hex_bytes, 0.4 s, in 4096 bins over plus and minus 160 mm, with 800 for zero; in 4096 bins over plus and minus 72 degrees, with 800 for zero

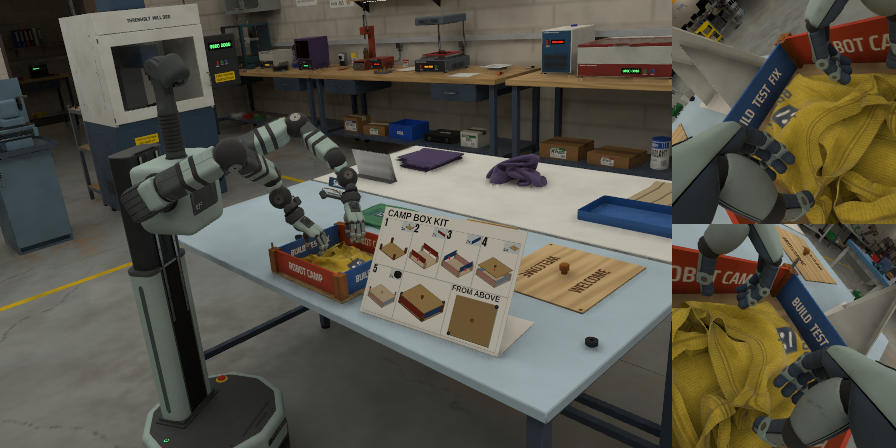R -136 724 1779, 0 99 16, 88 7 -48, 32, tips 13 17 104, 18 62 105, 3 62 105, -10 63 102. L -25 727 1853, -16 99 2, -34 -8 94, 30, tips 13 -18 104, 18 -61 105, 3 -61 105, -11 -62 102. Base. Camera 1613, -3 34 94, 99 10 0

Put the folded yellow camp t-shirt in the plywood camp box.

7E28209448008008009718008008008008008008008008008008008007D57DC9518008008009A5800800800800800800800800800800800800800800800
